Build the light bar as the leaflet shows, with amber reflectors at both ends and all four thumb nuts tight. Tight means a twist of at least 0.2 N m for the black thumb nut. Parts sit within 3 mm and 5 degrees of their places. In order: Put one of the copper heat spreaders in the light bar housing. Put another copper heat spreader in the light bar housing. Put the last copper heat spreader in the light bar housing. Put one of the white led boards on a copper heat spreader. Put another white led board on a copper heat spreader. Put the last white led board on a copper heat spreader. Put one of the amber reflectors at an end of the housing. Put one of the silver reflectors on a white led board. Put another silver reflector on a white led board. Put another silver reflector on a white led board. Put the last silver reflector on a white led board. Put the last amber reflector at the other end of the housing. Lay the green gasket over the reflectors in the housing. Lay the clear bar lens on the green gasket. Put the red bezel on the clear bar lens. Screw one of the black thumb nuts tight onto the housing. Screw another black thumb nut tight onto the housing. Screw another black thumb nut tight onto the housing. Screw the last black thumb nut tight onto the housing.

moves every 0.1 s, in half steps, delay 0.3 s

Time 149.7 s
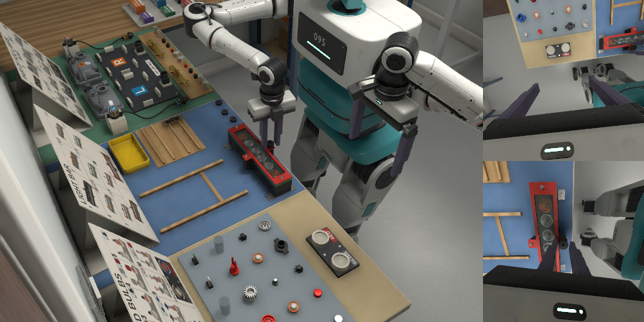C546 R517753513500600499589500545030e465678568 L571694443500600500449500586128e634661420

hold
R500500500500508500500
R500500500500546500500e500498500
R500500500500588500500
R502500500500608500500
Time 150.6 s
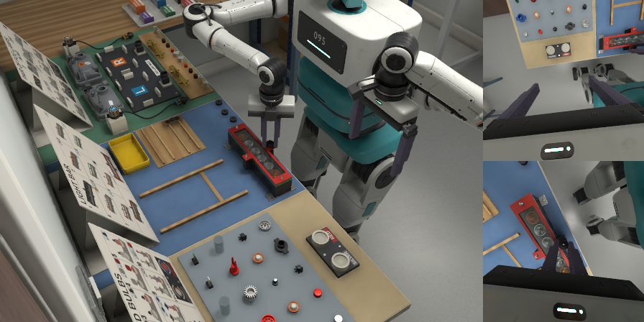C546 R516753513499600500596500471023e465679568 L571694443500600500449500586128e634661420

R504500500500612498500e500506500
R504500500498612498500
R506500499498612498500
R506500499498612498500
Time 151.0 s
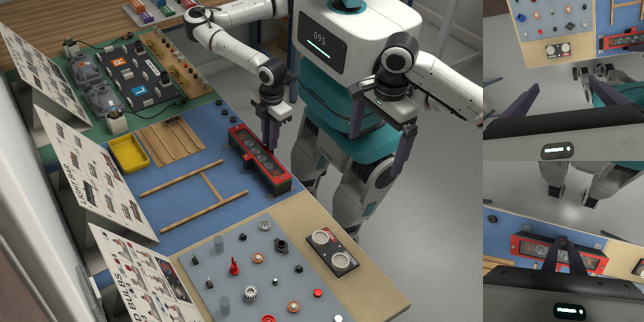C546 R516753513499600500542500409023e465681568 L571694443500600500449500586128e634661420

R506500497498610498500
R506500497498610498500
R506500497498612498500
R506500495498612498500
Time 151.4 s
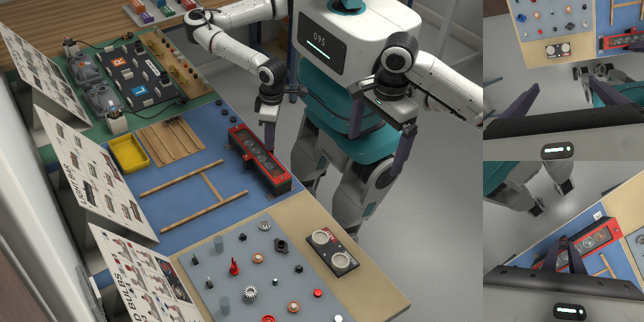C546 R516753514499600500460500408023e465684568 L571694443500600500449500586128e634661420

R504500496496612498500
R504500496496612500500
R504500496498612500500
R503500494498612500500
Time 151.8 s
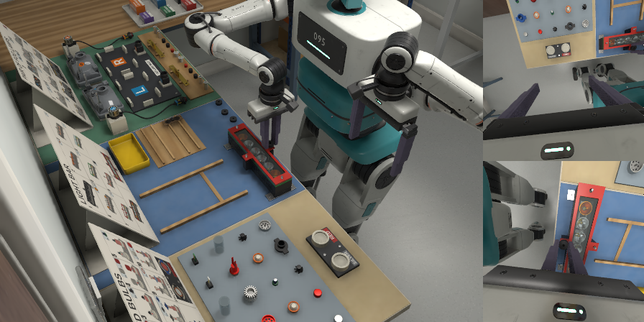C546 R516753514500600500405500469023e465687569 L571694443500600500449500586128e634661420

R501500494498612500500
R501500494498612500500
R502500496498612500500e502514502
R500500496498612500500
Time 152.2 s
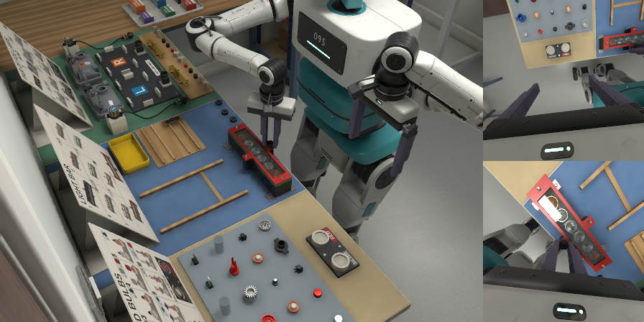C546 R516753514500600501414500551023e466691569 L571694443500600500449500586128e634661420

R500500496498612500500
R500500496498612500500
R500500496498604500500
R500500498498564500500
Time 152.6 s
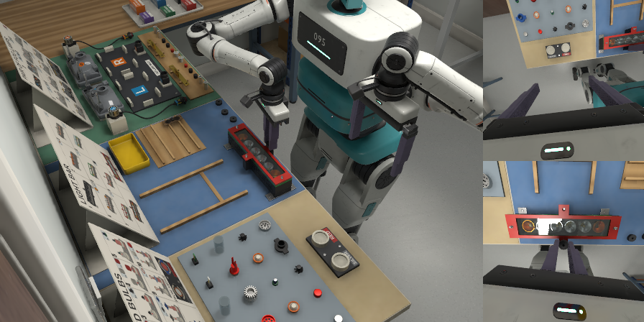C546 R517753514500600500481500598023e467695569 L571694443500600500449500586128e634661420

R500500498498524500500
hold
hold
R500500498498498500510
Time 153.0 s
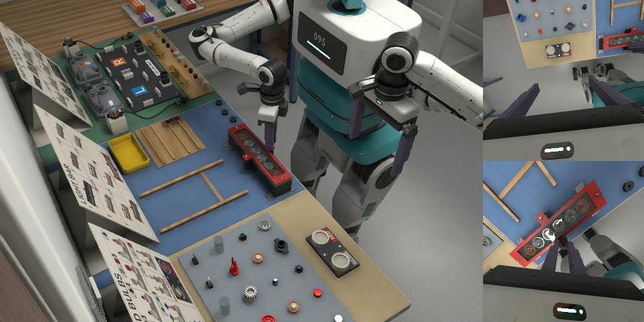C546 R517753514500600500531500595023e468698569 L571694443500600500449500586128e634661420

R500500498498498500508
hold
hold
hold
hold
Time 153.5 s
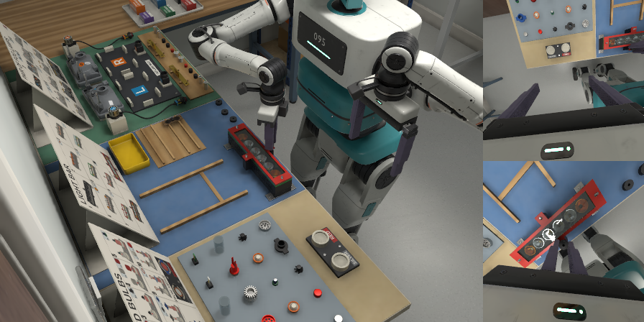C546 R517753514500600500530500595023e468698569 L571694443500600500449500586128e634661420

R500500502500492500500
R500500502500454500500
R500500500500410502500
R500500500500390502500
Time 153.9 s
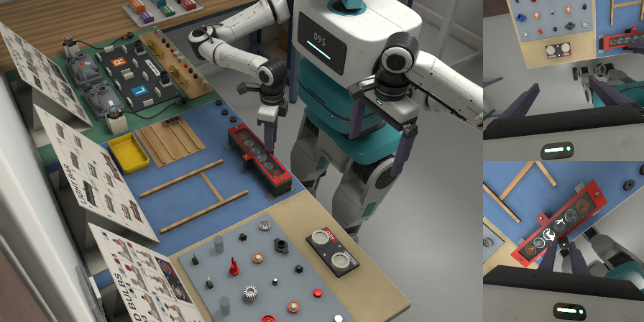C546 R517753513500600499530501595031e468698570 L571694443500600500449500586128e634661420

R500500500500386500500
R500500500500386500500
R500498500500388500500
R500500500500388500500
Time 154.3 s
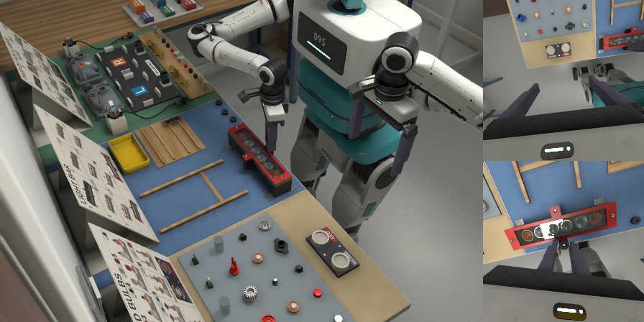C546 R517753513499600500465500594031e467694569 L571694443500600500449500586128e634661420

R498500500500386500500
R500500500500386500500
R500500500500388500500
R500500500500388502500
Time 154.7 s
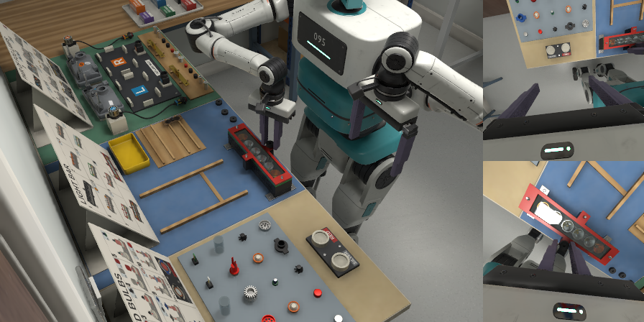C546 R516753513500600499406500535031e466690569 L571694443500600500449500586128e634661420

R500500500500386502500
R502498500500386500500
R502500500502386500500
R500500500502388500500
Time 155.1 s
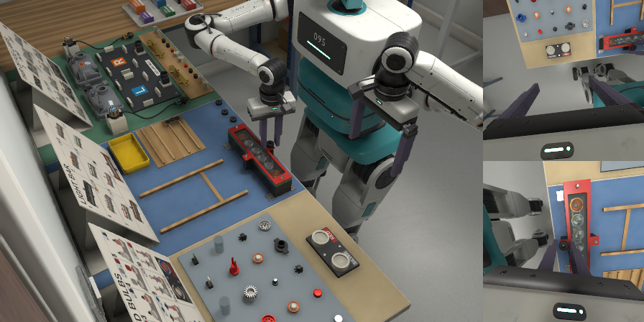C546 R516753513499600499412499452031e465686569 L571694443500600500449500586128e634661420

R500500500500388500500
R498500500500386500500
R498500500500386500500
R500500500500388500500
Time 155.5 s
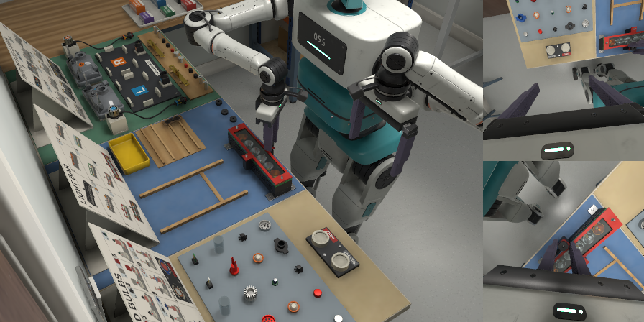C546 R517753513500600500479500402031e465683568 L571694443500600500449500586128e634661420

R500500500500388500500
R500500500500386502500
R500500500500394502484
R502500500500434500500
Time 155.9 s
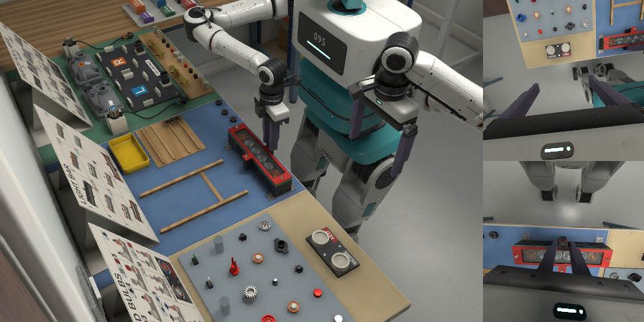C546 R517753513500600499560499420031e465681568 L571694443500600500449500586128e634661420

R500500500500476500500
hold
hold
hold
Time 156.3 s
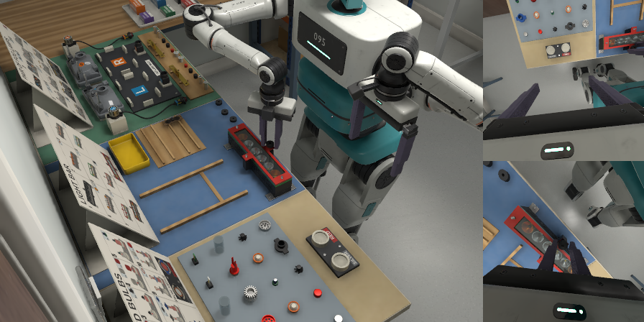C546 R517753513500600499595500469031e465679568 L571694443500600500449500586128e634661420

R502500500500508500500
R502500500500548498500
R502500500500590498500e500506502
R502500500500610498500
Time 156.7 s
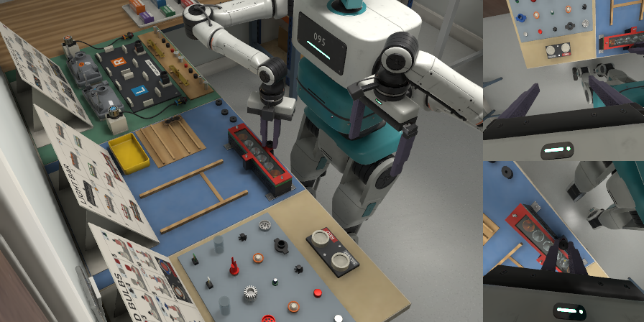C546 R516753513499600499595500469023e465679568 L571694443500600500449500586128e634661420

R504500500500614498500
R504500500500614498500
R504500498498614498490
R504500498498614498500
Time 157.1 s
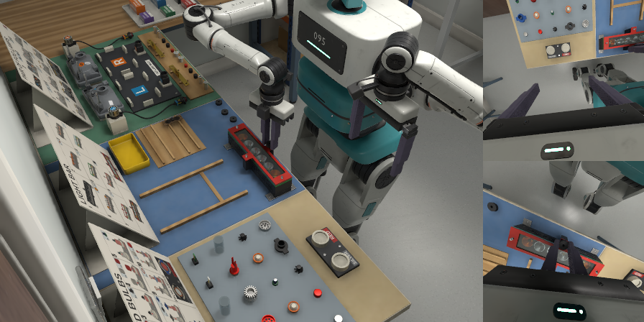C546 R516753514499600500556500417023e465681568 L571694443500600500449500586128e634661420

R504500498498614498500e500510502
R504500498498614498500
R504500498498612498500
R504500498498612498500
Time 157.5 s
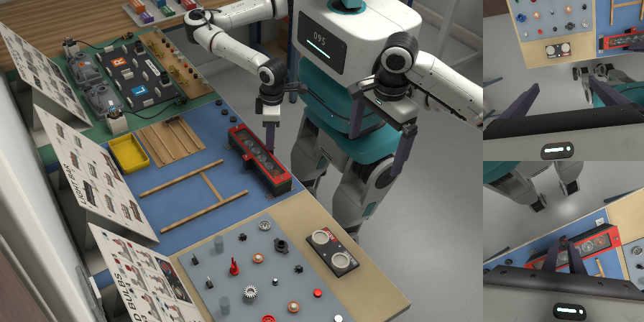C546 R516753514499600500474500404023e465684568 L571694443500600500449500586128e634661420

R504500496496614498500
R504500496496614500500
R504500496498614500500
R502500496498614500500
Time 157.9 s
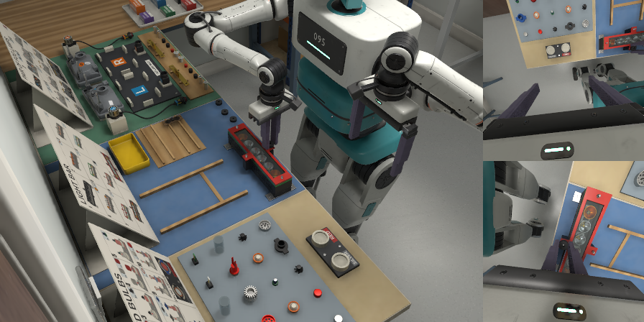C546 R516753514500600501410500456023e465687569 L571694443500600500449500586128e634661420

R502500496498614500500
R502500496498614500500
R502500496498614500500
R502500496498614500500
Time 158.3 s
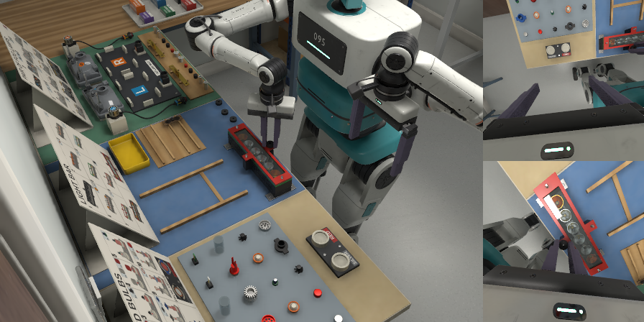C546 R516753514500600501408500539023e466691569 L571694443500600500449500586128e634661420

R502500496498614500500
R502500498498614500500e504514502
R502500498498606500500
R502500498498566500500
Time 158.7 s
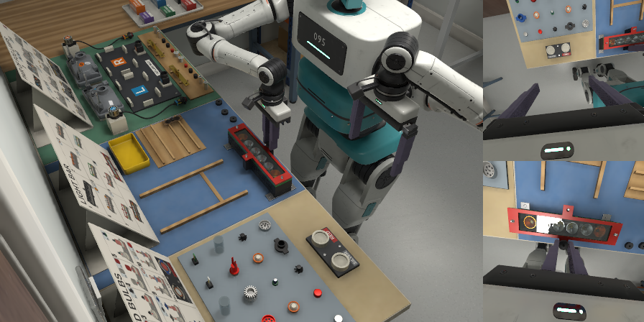C546 R516753514500600500470500595023e467695569 L571694443500600500449500586128e634661420

hold
R502500498498504500500
hold
hold
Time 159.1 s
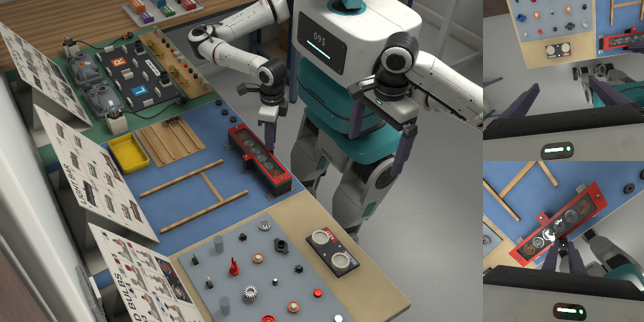C546 R516753514500600500530500595023e468697569 L571694443500600500449500586128e634661420

R502500498498498500510
R502500498498498500509
hold
hold
R500500500500492500500
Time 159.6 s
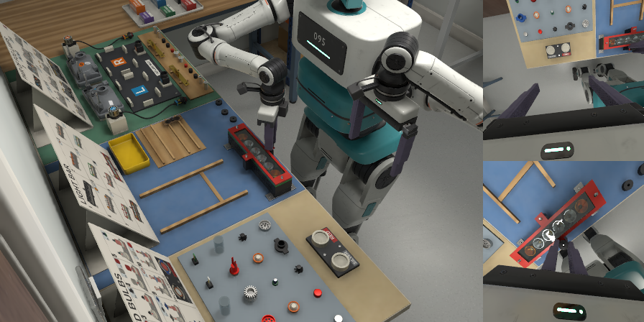C546 R516753514500600500531500595023e468697569 L571694443500600500449500586128e634661420

R498500500500452500500
R498500500500410500500
R500500500500390500500
R500500500500388500500
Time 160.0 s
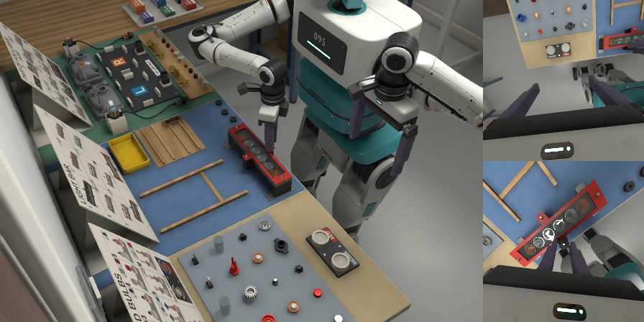C546 R517753513500600500516500599032e467697569 L571694443500600500449500586128e634661420

R500500500500388500500
R498500500500386500500
R500500500500386500500
R500500500500388500500
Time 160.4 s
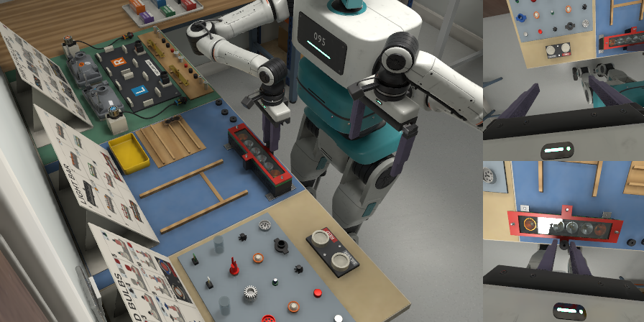C546 R517753513500600500437500578032e466692569 L571694443500600500449500586128e634661420

R500500500500386500500
R500498500500386500500
R500500500500388500500
R500500500500388500500
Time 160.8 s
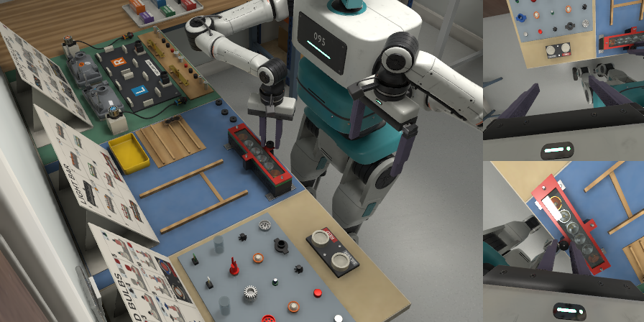C546 R516753513500600500400500503032e466689569 L571694443500600500449500586128e634661420

R500500500500386500500
R500500500500386500500
R500500500500386500500
R500500500500388500500
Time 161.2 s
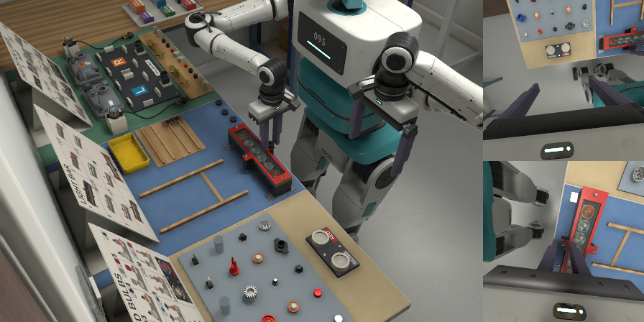C546 R517753513500600500432500427032e465685568 L571694443500600500449500586128e634661420

R500500500500388500500
R500500500500386502500
R500500500500386502500
R500500500500386500500
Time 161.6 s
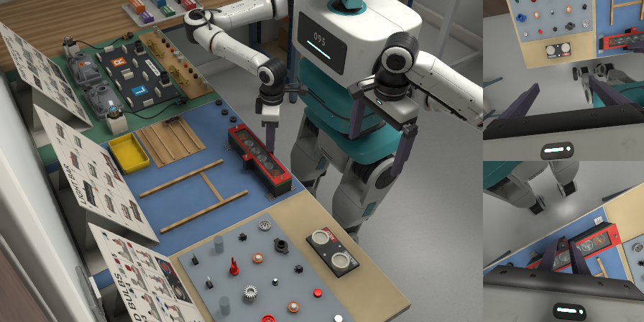C546 R517753513500600499511499401032e465683568 L571694443500600500449500586128e634661420

R500500500502388500500
R500500500502396500483
R500500500500434500500
hold
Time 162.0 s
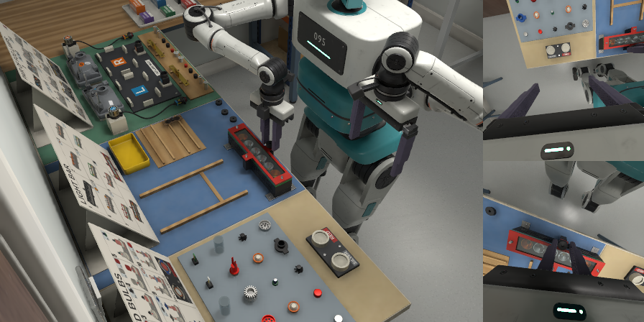C546 R516753513500600500582500443032e465680568 L571694443500600500449500586128e634661420

R500500500500496500500
hold
hold
R502500500500508500500
